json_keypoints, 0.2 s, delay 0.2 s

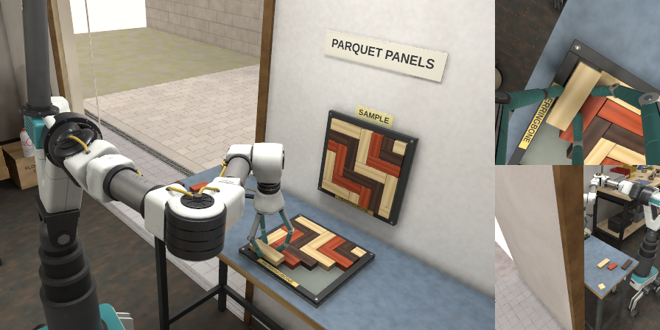R 471 -388 44, 9 2 -100, 98 16 10, 43, tips 0 -29 200, 23 14 199, -23 14 199. Base. Camera -162 -1114 797, 53 71 -46, 81 -58 5
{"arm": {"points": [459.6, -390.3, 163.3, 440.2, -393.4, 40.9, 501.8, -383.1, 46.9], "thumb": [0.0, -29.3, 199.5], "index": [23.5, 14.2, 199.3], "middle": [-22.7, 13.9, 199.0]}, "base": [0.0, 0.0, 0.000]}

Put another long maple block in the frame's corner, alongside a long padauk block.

{"arm": {"points": [454.6, -388.8, 158.1, 446.6, -389.9, 36.0, 493.1, -382.1, 42.1], "thumb": [0.0, -23.0, 198.4], "index": [21.9, 10.4, 198.3], "middle": [-20.8, 9.5, 198.1]}, "base": [-0.1, -0.1, 0.000]}
